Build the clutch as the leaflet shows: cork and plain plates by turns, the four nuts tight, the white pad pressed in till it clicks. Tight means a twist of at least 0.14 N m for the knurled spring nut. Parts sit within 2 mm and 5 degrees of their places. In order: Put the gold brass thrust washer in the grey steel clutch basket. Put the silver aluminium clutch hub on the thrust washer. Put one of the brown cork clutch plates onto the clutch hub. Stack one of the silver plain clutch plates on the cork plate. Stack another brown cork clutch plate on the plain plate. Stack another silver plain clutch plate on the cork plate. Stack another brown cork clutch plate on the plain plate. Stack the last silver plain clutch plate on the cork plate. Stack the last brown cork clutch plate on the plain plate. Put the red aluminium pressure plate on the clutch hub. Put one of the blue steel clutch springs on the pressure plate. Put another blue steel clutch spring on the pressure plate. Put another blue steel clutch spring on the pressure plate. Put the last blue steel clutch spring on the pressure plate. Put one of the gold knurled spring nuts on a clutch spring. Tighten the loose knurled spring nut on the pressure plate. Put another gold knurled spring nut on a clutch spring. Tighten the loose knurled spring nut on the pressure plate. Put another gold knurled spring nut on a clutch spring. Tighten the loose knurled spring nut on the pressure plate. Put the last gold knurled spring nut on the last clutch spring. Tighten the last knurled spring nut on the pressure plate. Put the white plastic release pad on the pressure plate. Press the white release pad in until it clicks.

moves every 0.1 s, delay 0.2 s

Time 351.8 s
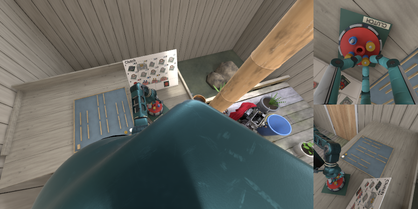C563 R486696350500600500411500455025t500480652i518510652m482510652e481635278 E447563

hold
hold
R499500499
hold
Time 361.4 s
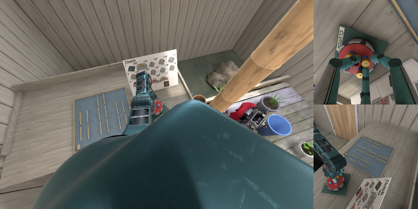C563 R486696350500600499447501585030t500477652i520512652m479512653e482614304 E447563

R500498500501494500500t500501500i499500500m502499499
R500496500501486500500t500505498i495497498m506496497
R499494499500479500500t500501500i499500500m501499500
R499491499500474500500t500503499i496498499m504498499
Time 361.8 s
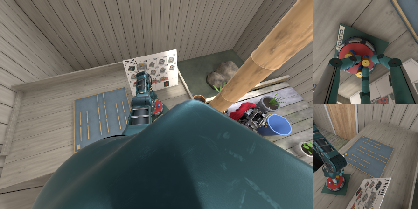C563 R486696350500600500444500583030t500477652i520512652m480512652e482615303 E447563

R499489499500472500500t500498501i501501501m498501501
R497489497500471500500m498501501
R493490493500473500500
R488493486500476500500
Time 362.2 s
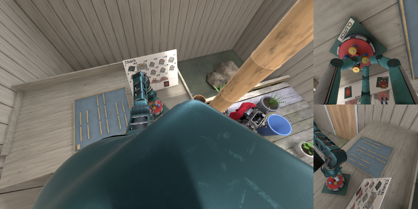C563 R486692350500600500418500557023t500480652i517510651m483510651e480622296 E447563

R479499477500478500500
R472505468500478499500
R468506464500476499500
R467506464500473500500
